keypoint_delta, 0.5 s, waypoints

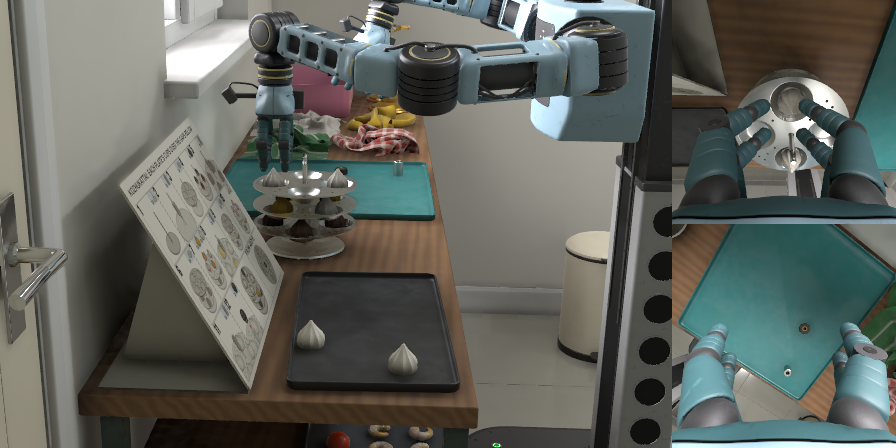R 53 344 2096, -29 94 -19, -53 0 85, 112, tips 18 -66 131, 19 66 131, -19 66 131, -19 -66 131. L -101 400 1645, 0 100 0, 4 0 100, 29, tips 19 23 131, 19 -22 131, -19 -23 131, -19 22 131. Base. Camera 564, 0 30 95, 100 -1 0

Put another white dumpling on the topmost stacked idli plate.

R500500499498499504503499496i500500501m500499500r500500500 L568510316508499505497500497t500502500i500497501m500497500r500503500 B500500500
